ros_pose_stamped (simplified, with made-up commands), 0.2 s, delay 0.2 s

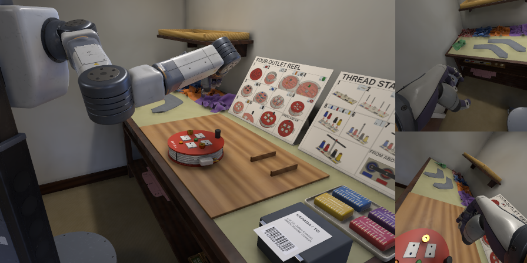R 194 -569 991, 29 17 -94, 92 23 32, 0, tips 21 44 80, 17 48 124, 6 44 75, -10 40 66, -23 38 60. L 422 360 1110, -10 -36 -93, -97 23 2, 27, tips 15 -14 124, 21 -77 125, 6 -34 76, -9 -32 67, -20 -34 61. Base. Camera -666 -692 1225, 91 15 -39, 17 -99 0
right_pose: {position: {x: 0.1944, y: -0.5686, z: 0.9915}, orientation: {x: 0.601, y: 0.781, z: 0.157, w: 0.064}}
right_gripper: {position: 0.0000}
right_thumb: {thumb_x: 0.0209, thumb_y: 0.0444, thumb_z: 0.0803}
right_index: {index_x: 0.0172, index_y: 0.0478, index_z: 0.1245}
right_middle: {middle_x: 0.0062, middle_y: 0.0438, middle_z: 0.0746}
right_ring: {ring_x: -0.0102, ring_y: 0.0398, ring_z: 0.0664}
right_little: {little_x: -0.0225, little_y: 0.0384, little_z: 0.0596}
left_pose: {position: {x: 0.4224, y: 0.3600, z: 1.1102}, orientation: {x: 0.611, y: -0.769, z: 0.111, w: 0.155}}
left_gripper: {position: 0.0270}
left_thumb: {thumb_x: 0.0151, thumb_y: -0.0136, thumb_z: 0.1244}
left_index: {index_x: 0.0214, index_y: -0.0770, index_z: 0.1248}
left_middle: {middle_x: 0.0056, middle_y: -0.0342, middle_z: 0.0763}
left_ring: {ring_x: -0.0094, ring_y: -0.0325, ring_z: 0.0667}
left_little: {little_x: -0.0201, little_y: -0.0341, little_z: 0.0610}
base: {forward: 0.0000, left: 0.0000, turn_left: 0.000}

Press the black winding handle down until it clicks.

right_pose: {position: {x: 0.2143, y: -0.5413, z: 1.0100}, orientation: {x: 0.601, y: 0.780, z: 0.160, w: 0.064}}
right_thumb: {thumb_x: 0.0215, thumb_y: 0.0442, thumb_z: 0.0809}
right_index: {index_x: 0.0164, index_y: 0.0485, index_z: 0.1248}
right_middle: {middle_x: 0.0062, middle_y: 0.0433, middle_z: 0.0749}
right_ring: {ring_x: -0.0102, ring_y: 0.0396, ring_z: 0.0667}
right_little: {little_x: -0.0219, little_y: 0.0382, little_z: 0.0600}
left_pose: {position: {x: 0.4224, y: 0.3596, z: 1.1103}, orientation: {x: 0.611, y: -0.769, z: 0.112, w: 0.155}}
left_gripper: {position: 0.0269}
left_thumb: {thumb_x: 0.0153, thumb_y: -0.0136, thumb_z: 0.1244}
left_index: {index_x: 0.0214, index_y: -0.0768, index_z: 0.1248}
left_middle: {middle_x: 0.0056, middle_y: -0.0339, middle_z: 0.0765}
left_ring: {ring_x: -0.0089, ring_y: -0.0323, ring_z: 0.0672}
left_little: {little_x: -0.0188, little_y: -0.0338, little_z: 0.0617}
base: {forward: 0.0000, left: 0.0001, turn_left: 0.000}
